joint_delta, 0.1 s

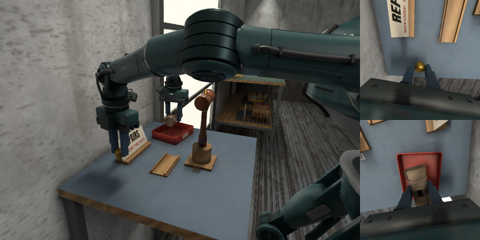R joints 100 14 -126 58 -63 69 126, 589 -139 81, -1 -1 -100, 100 0 -1, 37. L joints 97 21 -118 53 111 -74 108, 612 201 95, 0 0 -100, -98 17 0, 26. Torso joints 374. Base. Camera 271 648 390, 32 -88 -35, -94 -35 2

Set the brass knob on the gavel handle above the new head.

R501500500501500500500463 L564510512527516443533489
